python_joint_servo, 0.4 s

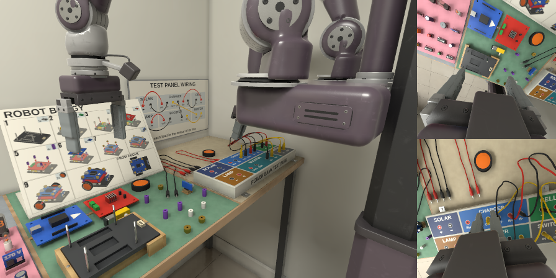R joints -8 17 59 101 1 -13 4, 382 -145 126, 28 4 -96, 5 -100 -2, 19. L joints 41 10 41 103 0 27 -23, 308 401 234, 1 0 -100, 30 -95 0, 94. Torso joints 828. Base. Camera -158 550 358, 68 -68 -27, -70 -71 1
right.servo_j([-0.135, 0.304, 1.022, 1.755, 0.010, -0.228, 0.078])
right.gripper.move(0.019)
left.servo_j([0.707, 0.169, 0.710, 1.793, 0.004, 0.463, -0.405])
left.gripper.move(0.094)
torso.move(0.828)
base.move(0.000, 0.000, 0.000)

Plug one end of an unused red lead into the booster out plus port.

right.servo_j([-0.331, 0.484, 0.841, 1.553, 0.011, 0.075, 0.264])
left.servo_j([0.708, 0.168, 0.710, 1.794, 0.006, 0.462, -0.409])
